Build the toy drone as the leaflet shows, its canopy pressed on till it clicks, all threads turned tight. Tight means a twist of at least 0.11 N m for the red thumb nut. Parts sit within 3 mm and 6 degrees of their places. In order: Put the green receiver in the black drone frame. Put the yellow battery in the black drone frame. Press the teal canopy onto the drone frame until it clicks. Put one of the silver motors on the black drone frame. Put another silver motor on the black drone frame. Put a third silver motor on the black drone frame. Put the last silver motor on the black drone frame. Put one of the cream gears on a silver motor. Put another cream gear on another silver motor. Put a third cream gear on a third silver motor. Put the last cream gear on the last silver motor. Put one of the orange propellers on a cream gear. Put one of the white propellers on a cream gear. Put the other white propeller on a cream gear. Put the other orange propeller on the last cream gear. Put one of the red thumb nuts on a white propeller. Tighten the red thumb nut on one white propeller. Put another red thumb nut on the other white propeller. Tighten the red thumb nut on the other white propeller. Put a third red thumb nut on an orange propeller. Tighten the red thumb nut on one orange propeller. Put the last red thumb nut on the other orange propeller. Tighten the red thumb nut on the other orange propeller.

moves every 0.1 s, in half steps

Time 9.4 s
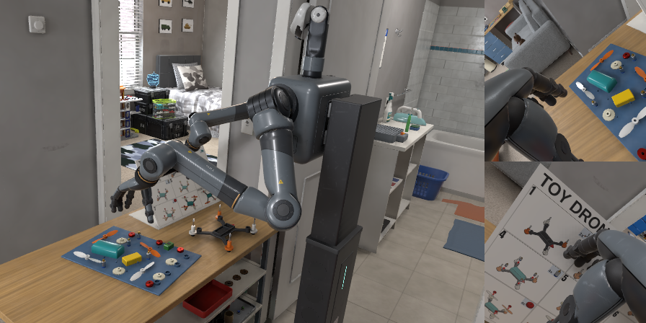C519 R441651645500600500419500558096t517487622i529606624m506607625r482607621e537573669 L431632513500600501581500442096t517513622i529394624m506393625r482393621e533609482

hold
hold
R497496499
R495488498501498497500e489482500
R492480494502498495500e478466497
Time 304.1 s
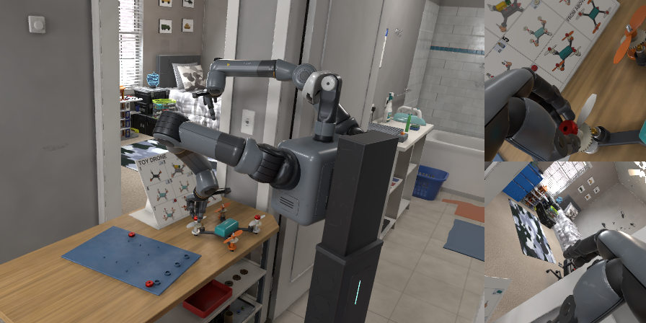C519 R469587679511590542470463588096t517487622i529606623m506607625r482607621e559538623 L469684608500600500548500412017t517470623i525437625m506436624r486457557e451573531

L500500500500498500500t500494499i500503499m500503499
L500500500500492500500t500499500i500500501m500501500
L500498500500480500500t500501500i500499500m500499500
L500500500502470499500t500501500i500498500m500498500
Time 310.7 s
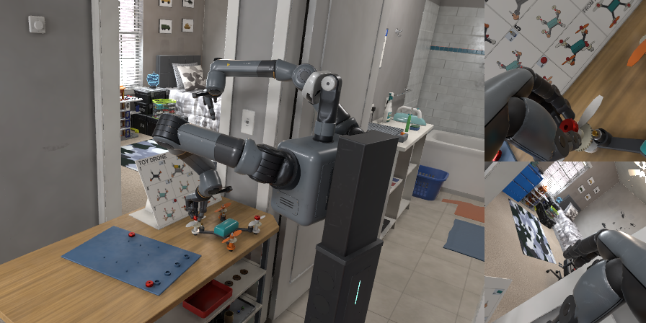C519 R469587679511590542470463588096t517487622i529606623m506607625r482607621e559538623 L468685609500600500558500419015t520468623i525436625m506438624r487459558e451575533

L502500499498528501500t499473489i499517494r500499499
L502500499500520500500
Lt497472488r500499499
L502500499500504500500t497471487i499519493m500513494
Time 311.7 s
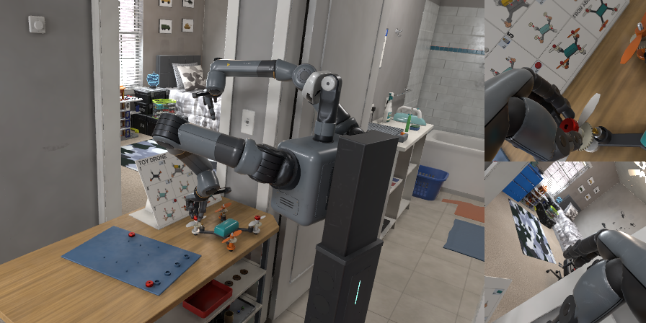C519 R469587679511590542470463588096t517487622i529606623m506607625r482607621e559538623 L468685609500600500554500416017t521469623i525434625m506437624r486458556e451575531

L503498501500476500500t500502500i500498500m500498500
L503494501500478500500t500502500i500498500m500498500
L503490501500484500500t499506500i500495500m500495500r500501502
L500484500500490500500t498507500m500493499r500501505
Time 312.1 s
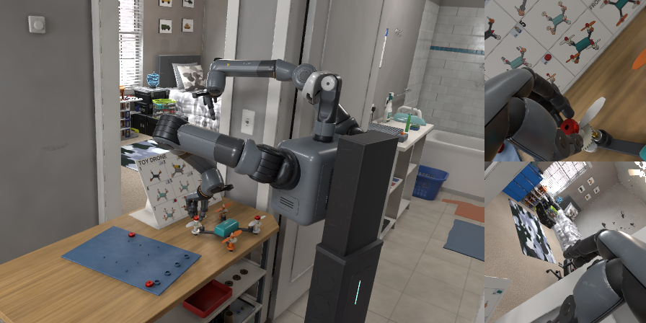C519 R469587679511590542470463588096t517487622i529606623m506607625r482607621e559538623 L469684609500600500567500426024t521472623i526431625m506433625r487458557e451576533

L500478500t497506500r500501505
L500478500500498500500m500497500r500501506
L500480500t498501501m500500501r500501505
Li500501500r500501504
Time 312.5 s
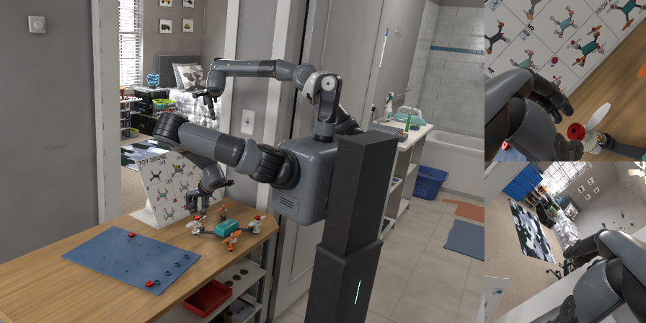C519 R469587679511590542470463588096t517487622i529606623m506607625r482607621e559538623 L469679609500600500568500427034t518478623i526428625m506428624r487460564e451573532

L500496500r500500503
hold
hold
L485488495502496499500t499501500i500499500
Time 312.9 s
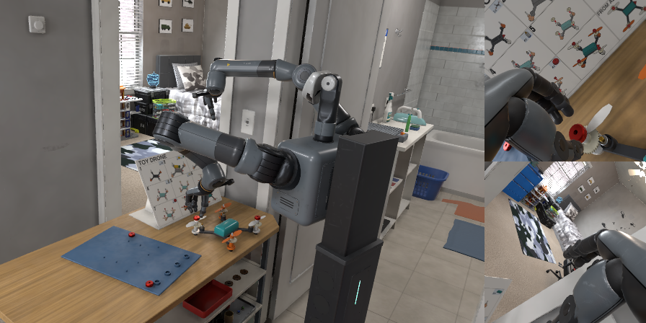C519 R469587679511590542470463588096t517487622i529606623m506607625r482607621e559538623 L468678609500600500569500427033t517478624i526429625m506428625r487460567e451573531

L468476490502490499500
L440478483500478500500e504484472
L415486478500466500500
L393498473500456500500
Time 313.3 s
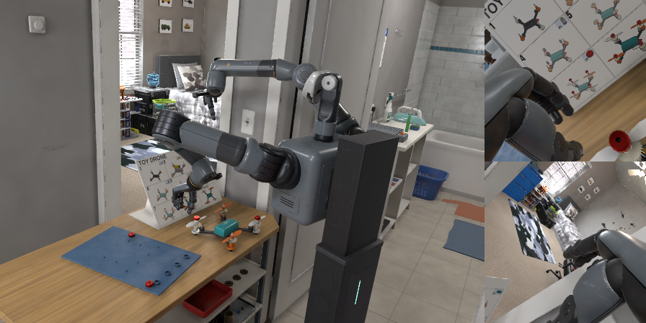C519 R469587679511590542470463588096t517487622i529606623m506607625r482607621e559538623 L453674605500600500582500443034t517478624i526428625m506428625r487460567e452571525

L381508469500448500500
L379516470500446500500
L379522470501448502500
L384532469501450502500e494522520
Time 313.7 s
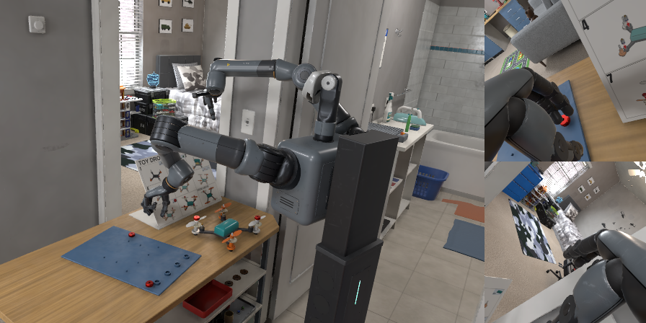C519 R469587679511590542470463588096t517487622i529606623m506607625r482607621e559538623 L426679598500600500598500480034t517479624i526428625m506428625r487460567e451574523

L389540470500452500500e493526530
L405548477500462500500
L427552482501472502500
L459550491501486502500
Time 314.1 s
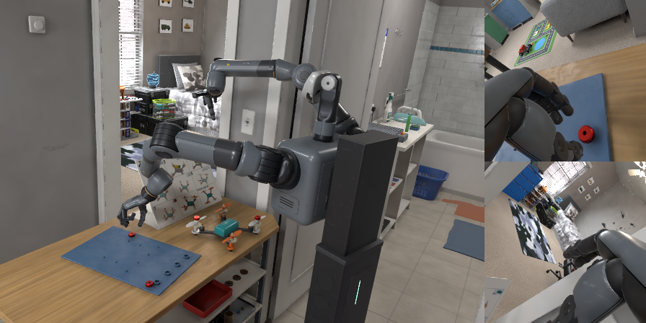C519 R469587679511590542470463588096t517487622i529606623m506607625r482607621e559538623 L408690593501600500600499506034t516479624i526428625m506428625r487459567e449582530

L483540496501496502500
L497522499
hold
hold
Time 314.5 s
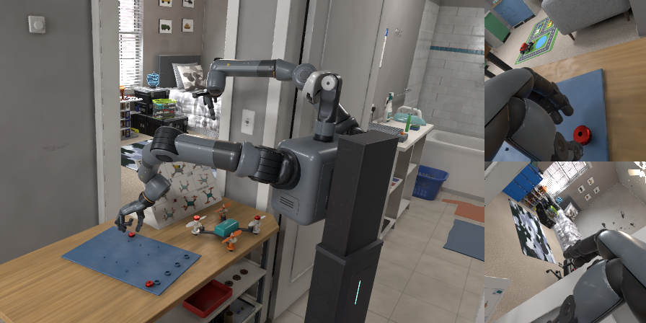C519 R469587679511590542470463588096t517487622i529606623m506607625r482607621e559538623 L407694593500600500600500507034t516479624i526428625m506428625r487459567e449585532

hold
L502508503
L503516508
L504518510
